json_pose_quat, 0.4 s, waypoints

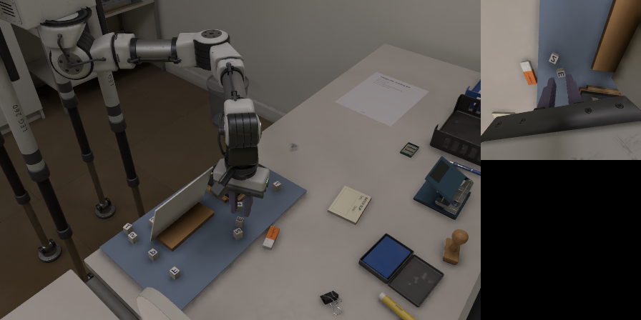R 801 -34 817, 0 0 -100, -95 -30 0, 21. Camera 1153 -535 1494, -44 62 -65, 81 58 1
{"arm": {"position": [0.801, -0.034, 0.817], "rotation": [0.001, 0.805, -0.593, 0.001], "gripper": 0.021}}

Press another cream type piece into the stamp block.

{"arm": {"position": [0.801, -0.035, 0.816], "rotation": [0.001, 0.805, -0.593, 0.003]}}
